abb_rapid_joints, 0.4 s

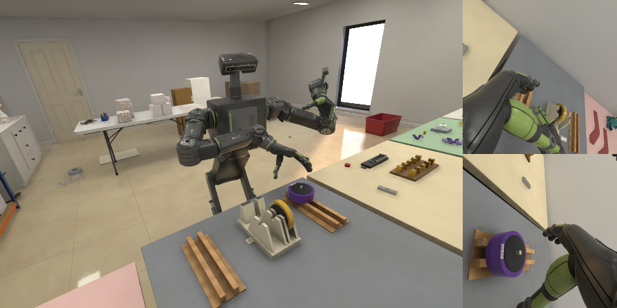R joints 82 25 -88 122 31 -68 28, 463 41 132, 58 -9 -81, 37 92 16, 96, tips 17 -22 118, 21 115 119, 4 116 120, -12 116 117, -29 113 96. L joints 46 54 -1 135 76 -87 123, 420 187 348, 34 -90 -28, -81 -43 39, 96, tips 15 12 123, 21 -106 124, 4 -106 125, -13 -107 122, -28 -104 102. Torso joints 404. Base. Camera 1112 -463 580, -86 33 -39, 38 92 -7
T_ROB_R: MoveAbsJ [81.7,25.4,-87.5,121.8,31.1,-68.1,28.2], vmax, fine, tool0;
T_ROB_R: g_MoveTo 96.0;
T_ROB_R: Set_thumb [16.9,-21.5,117.9];
T_ROB_R: Set_index [21.0,115.0,118.8];
T_ROB_R: Set_middle [4.2,115.7,120.0];
T_ROB_R: Set_ring [-12.2,115.7,116.6];
T_ROB_R: Set_little [-28.6,113.0,96.0];
T_ROB_L: MoveAbsJ [46.1,54.3,-0.9,135.4,76.0,-87.1,122.8], vmax, fine, tool0;
T_ROB_L: g_MoveTo 96.0;
T_ROB_L: Set_thumb [15.0,12.0,123.1];
T_ROB_L: Set_index [21.1,-105.6,124.2];
T_ROB_L: Set_middle [4.0,-106.2,125.3];
T_ROB_L: Set_ring [-12.6,-106.9,121.5];
T_ROB_L: Set_little [-28.2,-104.4,102.2];
Set_torso [403.7];
Set_base [0.0,0.0,0.0];

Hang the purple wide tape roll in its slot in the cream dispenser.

T_ROB_R: MoveAbsJ [83.5,14.6,-95.3,120.5,24.8,-75.8,25.1], vmax, fine, tool0;
T_ROB_R: g_MoveTo 95.9;
T_ROB_R: Set_thumb [16.1,-22.5,117.4];
T_ROB_R: Set_index [21.1,115.0,118.6];
T_ROB_R: Set_middle [4.3,116.1,120.1];
T_ROB_R: Set_ring [-12.3,116.0,116.3];
T_ROB_R: Set_little [-28.6,113.4,96.1];
T_ROB_L: MoveAbsJ [46.3,54.3,-1.1,135.4,76.0,-87.2,122.8], vmax, fine, tool0;
Set_base [0.1,-0.1,0.0];
